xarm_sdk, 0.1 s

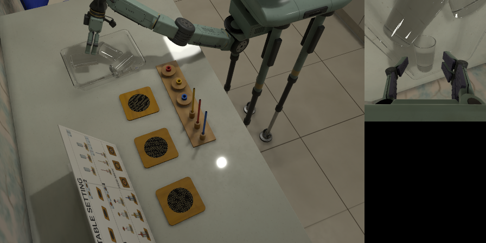R 915 -82 1146, 42 19 -89, 15 95 27, 79. Base. Camera 946 1047 2236, -21 -48 -85, -93 37 2
arm.set_servo_cartesian([914.6, -81.6, 1145.8, 162.8, 21.8, 164.7])
arm.set_gripper_position(559)
base.move(0.0, 0.0, 0.0)

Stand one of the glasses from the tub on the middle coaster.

arm.set_servo_cartesian([916.5, -81.4, 1140.9, 162.8, 22.6, 164.6])
base.move(-0.1, 0.1, 0.0)
